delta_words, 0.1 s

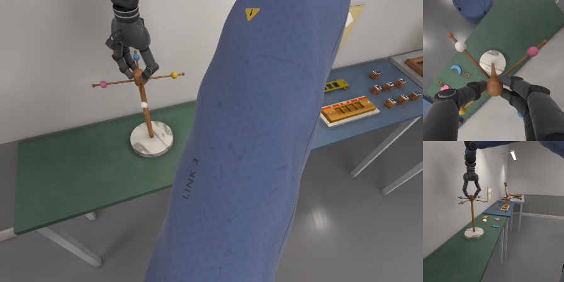R -190 513 623, -2 100 2, -87 -2 49, 23, tips 0 -23 176, 15 21 178, -15 23 178. Base. Camera 862, 5 80 59, 100 -6 0

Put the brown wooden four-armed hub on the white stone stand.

R left 1 down 1 near 1 tipaway 0 close 15t500510497i500493498m500490497 B500500500
